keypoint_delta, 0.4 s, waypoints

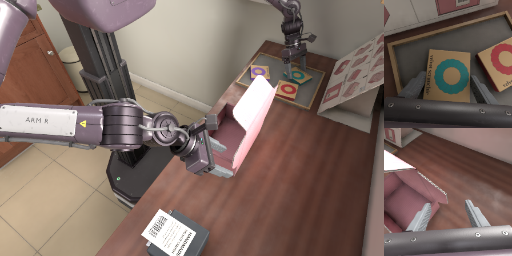R 77 498 307, 71 70 8, 12 -1 -99, 65. L 480 650 873, 28 86 -42, -83 0 -56, 84. Base. Camera 679, -1 77 64, 100 1 0

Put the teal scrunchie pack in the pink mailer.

R500501501500499499500499499 L500491501503498501497498495 B500500500
